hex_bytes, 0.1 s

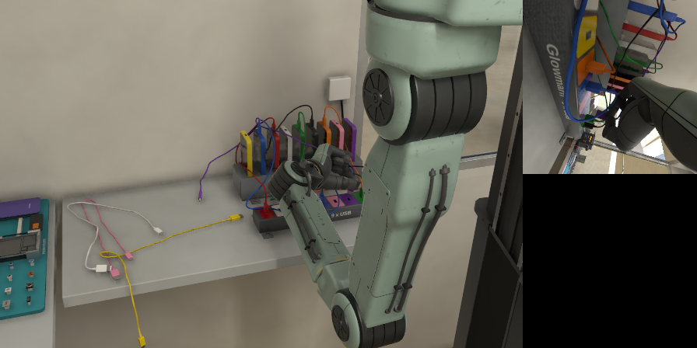R 217 672 1238, 89 37 27, -25 -11 96, 0, tips 23 48 128, 26 62 131, 8 54 75, -14 52 67. Camera 1612, 0 47 88, 100 1 0

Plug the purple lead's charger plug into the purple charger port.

8037E77FD95E7D68AEFFF80680D7F38067F37F3800800800800800800
